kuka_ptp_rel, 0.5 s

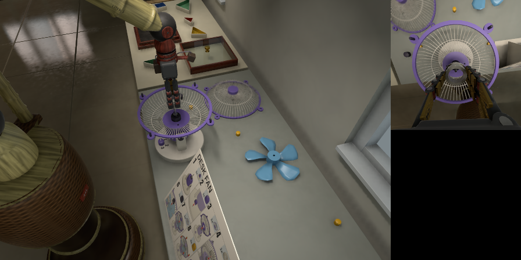R joints -32 14 26 92 0 48 -163, 515 302 1035, 0 0 -100, 26 -97 0, 55. Torso joints 266. Base. Camera 695 -426 1684, -9 66 -75, 99 9 -5

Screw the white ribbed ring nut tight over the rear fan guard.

PTP_REL {A1 -0.07, A2 2.08, A3 1.58, A4 -0.26, A5 -0.01, A6 -3.38, A7 -0.45}
GRIP(43.2)
